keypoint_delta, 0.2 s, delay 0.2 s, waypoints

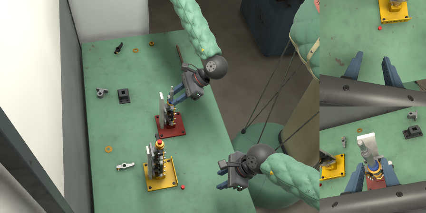R 57 1017 757, -70 70 -14, -19 0 98, 35. L 210 1042 429, -41 91 7, 15 0 99, 40. Base. Camera 1981, 0 82 58, 100 0 0

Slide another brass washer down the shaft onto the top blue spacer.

R540440501500500498500500498 L500500500500500500501500500 B500500500
